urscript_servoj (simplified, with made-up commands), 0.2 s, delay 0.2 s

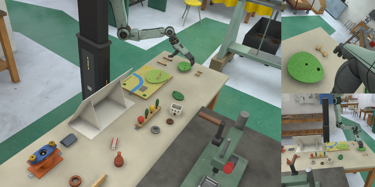R joints 53 6 98 -15 -70 24, 377 -451 85, -1 0 -100, 23 -97 0, 115, tips 19 -42 127, 27 154 127, 5 154 128, -16 155 123. Torso joints 808. Base. Camera -1216 -1277 1121, 63 47 -62, 64 -76 8
servoj([0.9261, 0.1002, 1.7064, -0.2683, -1.2155, 0.4253])
rq_move(0)
set_thumb([0.019, -0.042, 0.127])
set_index([0.027, 0.154, 0.127])
set_middle([0.005, 0.154, 0.128])
set_ring([-0.016, 0.155, 0.123])
set_torso([0.808])
set_base([0.000, 0.000, 0.0000])

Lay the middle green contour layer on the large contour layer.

servoj([0.8761, 0.1916, 1.6017, -0.2705, -1.2065, 0.4513])
set_thumb([0.019, -0.043, 0.126])
set_middle([0.005, 0.155, 0.128])
set_base([0.000, 0.000, 0.0005])
